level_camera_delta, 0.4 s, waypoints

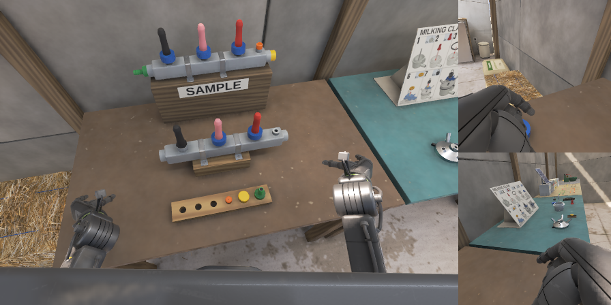R 316 525 306, -15 67 73, 98 0 19, 60, tips 13 -11 103, 13 88 104, 5 37 62, -9 34 55, -18 32 51. L -384 612 229, -1 72 70, 100 0 2, 45, tips 13 0 105, 12 -79 106, 5 -37 62, -9 -34 55, -18 -33 50. Base. Head 1 58. Camera 711, 0 85 53, 100 0 0

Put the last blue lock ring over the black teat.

R500500500500500500499t500500500i500501500m500499500r500500500l500500500 L435543462500478500499t500500500i500500500m500500500r500500500l501501500 B500500500
